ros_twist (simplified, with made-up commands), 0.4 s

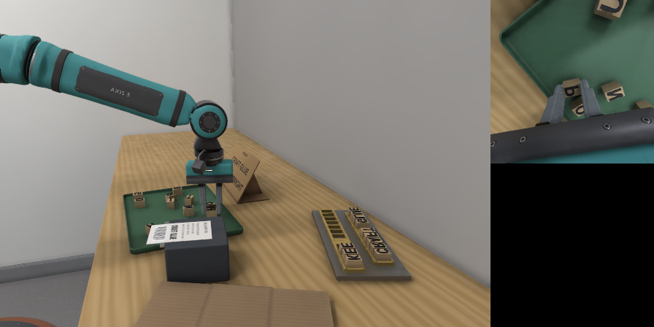R 661 -162 848, 0 0 -100, -92 40 0, 25. Base. Camera 376 -931 1191, 43 86 -27, 89 -45 -2

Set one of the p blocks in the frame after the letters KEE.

twist: {linear: {x: 0.001, y: -0.002, z: 0.049}, angular: {x: 0.00, y: 0.00, z: 0.00}}
gripper: {position: 0.000}
cmd_vel: {linear: {x: 0.000, y: 0.000}, angular: {z: 0.000}}
